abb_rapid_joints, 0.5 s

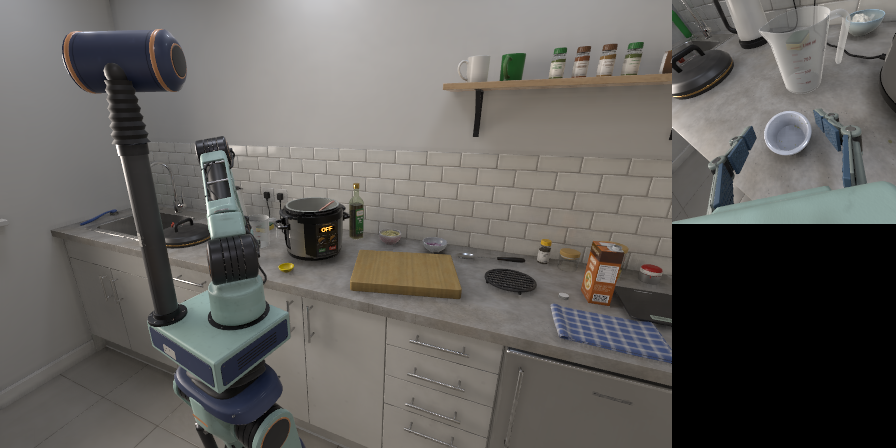R joints -58 49 -11 108 -7 -31 13, 480 527 66, 53 62 -58, 76 -65 -1, 100. Torso joints 443. Base. Camera -422 -625 653, 77 55 -33, 57 -82 -2
MoveAbsJ [-58.1,48.5,-10.6,108.0,-6.7,-30.9,13.4], vmax, fine, tool0;
g_MoveTo 100.1;
Set_torso [442.9];
Set_base [0.0,0.0,0.0];

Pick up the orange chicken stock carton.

MoveAbsJ [-57.8,35.0,-10.1,114.6,-8.5,-24.0,12.8], vmax, fine, tool0;
Set_base [-0.1,0.1,0.0];
